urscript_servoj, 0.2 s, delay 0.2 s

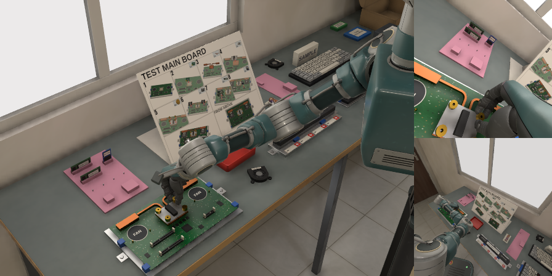R joints 45 -1 -61 80 6 -106 93, 544 91 850, -6 6 -100, 78 -62 -8, 6, tips 13 36 124, 24 57 124, 6 56 124, -10 42 56, -22 42 51. Torso joints 732. Base. Camera 189 948 1802, 23 -75 -63, -96 -29 0
servoj([0.7823, -0.0149, -1.0666, 1.3973, 0.1004, -1.8499, 1.6146])
rq_move(239)
set_thumb([0.013, 0.036, 0.124])
set_index([0.024, 0.057, 0.124])
set_middle([0.006, 0.056, 0.124])
set_ring([-0.010, 0.042, 0.056])
set_little([-0.022, 0.042, 0.051])
set_torso([0.732])
set_base([0.000, 0.000, 0.0000])

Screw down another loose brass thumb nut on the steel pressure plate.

servoj([0.7867, -0.0029, -1.0780, 1.4077, 0.1073, -1.8289, 1.5764])
rq_move(255)
set_thumb([0.014, 0.039, 0.123])
set_index([0.023, 0.056, 0.124])
set_little([-0.021, 0.041, 0.052])
set_base([0.000, 0.000, -0.0002])
